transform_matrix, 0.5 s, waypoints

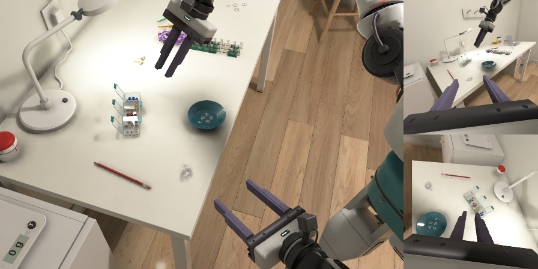R 358 -639 893, 57 3 -82, 39 -89 23, 25. L 368 -236 862, 14 -95 -29, -99 -14 0, 74. Camera 609 98 1578, -27 -56 -78, -90 44 0
right matrix: 0.727 0.390 0.565 0.358 0.452 -0.892 0.033 -0.639 0.517 0.231 -0.824 0.893; gripper: 0.025
left matrix: 0.041 -0.990 0.138 0.368 -0.291 -0.144 -0.946 -0.236 0.956 -0.002 -0.294 0.862; gripper: 0.074

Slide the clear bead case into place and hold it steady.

right matrix: 0.790 -0.262 0.554 0.388 -0.195 -0.964 -0.179 -0.704 0.581 0.033 -0.813 0.840; gripper: 0.019
left matrix: 0.040 -0.990 0.137 0.367 -0.292 -0.143 -0.946 -0.236 0.956 -0.003 -0.295 0.862; gripper: 0.071
